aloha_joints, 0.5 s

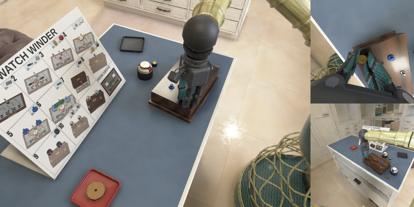R joints 121 29 77 104 117 86 50, 669 0 84, 0 1 -100, 36 -93 0, 22. Torso joints 407. Base. Camera 767 518 653, 0 -65 -76, -100 -4 3
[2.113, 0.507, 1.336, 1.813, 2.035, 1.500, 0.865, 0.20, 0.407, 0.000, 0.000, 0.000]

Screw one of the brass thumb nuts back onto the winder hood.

[2.237, 0.471, 1.177, 1.812, 2.135, 1.394, 1.876, 0.08, 0.406, 0.000, 0.000, 0.000]
